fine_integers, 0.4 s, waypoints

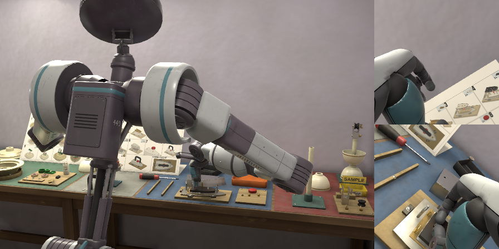R 628 -53 36, -1 -1 -100, 93 36 -1, 0, tips 24 46 133, 27 70 135, 9 54 89. L 845 300 343, 36 5 -93, -93 -10 -36, 39, tips 22 -17 145, 22 -99 147, 9 -54 92. Base. Camera -988 -625 677, 92 35 -20, 35 -93 0
62830,-5259,3583,-17669,-25894,182,0,2383,4591,13290,2725,7034,13518,884,5415,8948,84489,30041,34285,-21150,18964,-3497,3875,2191,-1738,14506,2192,-9907,14663,877,-5399,9249,0,0,0

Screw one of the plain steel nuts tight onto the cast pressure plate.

62566,-5182,3505,-24684,-19493,108,0,2403,4494,13290,2736,7133,13527,884,5415,9048,84434,30087,34258,-21223,18962,-3636,3867,2232,-1761,14559,2153,-9847,14688,878,-5423,9239,-23,-1,1
